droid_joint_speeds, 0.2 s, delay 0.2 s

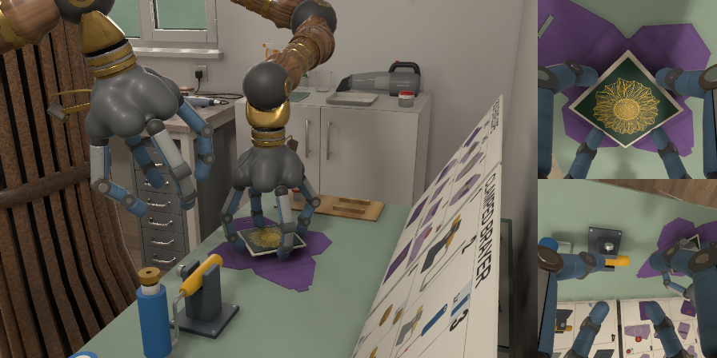R joints 79 59 -88 130 71 -94 -15, 538 -279 205, 15 27 -95, 44 84 31, 80, tips 0 -50 179, 50 0 179, 0 50 179, -50 0 179. L joints 23 66 -103 100 64 -82 -49, 567 -38 28, 0 0 -100, 65 76 0, 100, tips 0 59 179, 60 0 178, -1 -60 179, -59 0 178. Torso joints 416. Base. Camera 1005 -828 475, -46 82 -35, 88 48 -2

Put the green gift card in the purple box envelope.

[0.00, 0.00, 0.00, 0.00, 0.00, 0.00, 0.00, 0.59, 0.000, 0.000, 0.000, 0.000, 0.000, 0.000, 0.000, 0.000, 0.000, 0.000, 0.000, 0.000, 0.00, 0.00, 0.00, -0.01, 0.00, 0.00, -0.01, 0.56, 0.000, 0.025, 0.007, 0.029, -0.001, 0.007, 0.002, -0.035, 0.006, -0.025, 0.003, 0.005, -0.001, 0.000, 0.000, 0.00]
